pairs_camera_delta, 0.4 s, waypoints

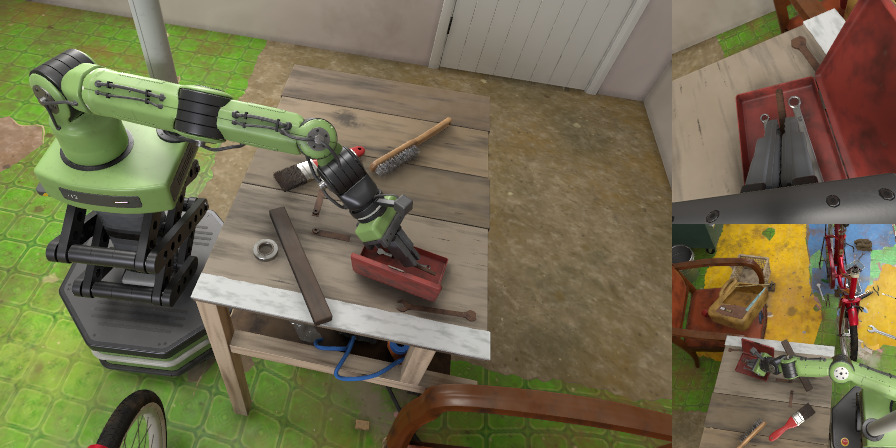R 141 65 927, 59 71 38, -45 68 -57, 6. Camera 804, 6 -62 -78

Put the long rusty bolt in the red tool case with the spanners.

position x=+2 y=+14 z=+16 grip=+15
